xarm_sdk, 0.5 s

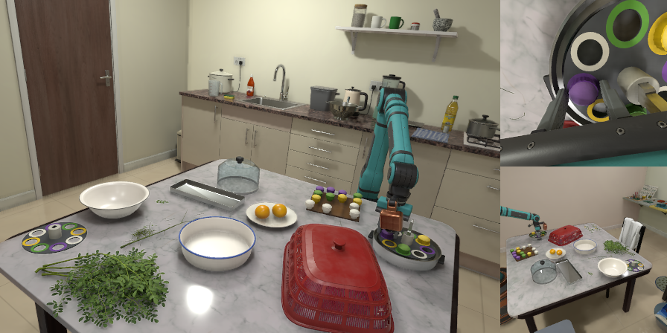R 528 378 60, 1 0 -100, -33 94 0, 48. Base. Camera 1602 875 654, -59 -73 -34, -79 60 9
arm.set_servo_cartesian([528.1, 378.0, 59.9, 180.0, 0.3, -160.9])
arm.set_gripper_position(370)
base.move(0.0, 0.0, 0.0)

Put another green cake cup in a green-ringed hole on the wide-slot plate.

arm.set_servo_cartesian([525.5, 374.5, 86.3, 180.0, 0.4, -160.9])
